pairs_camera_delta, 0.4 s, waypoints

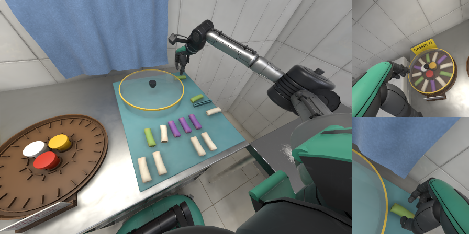R 19 -245 609, -11 63 77, -36 -74 56, 20, tips 15 22 124, 15 71 125, 7 44 74, -10 40 66, -21 39 60. L -541 81 -27, -11 62 78, 70 60 -38, 96, tips 15 12 123, 21 -106 124, 4 -106 125, -13 -107 122, -28 -104 102. Base. Head -26 38. Camera 386, 11 -62 -78

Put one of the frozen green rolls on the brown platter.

R: position x=+7 y=-2 z=+14 rotation rx=+0.4 ry=+0.3 rz=+0.4 grip=+1 thumb thumb_x=+0 thumb_y=+0 thumb_z=+0 index index_x=+0 index_y=-1 index_z=+0 middle middle_x=+0 middle_y=+0 middle_z=+0 ring ring_x=+0 ring_y=+0 ring_z=+0 little little_x=+0 little_y=+0 little_z=+0 | L: position x=+0 y=+0 z=+0 | base forward=+0 left=+0 turn_left=+0.0
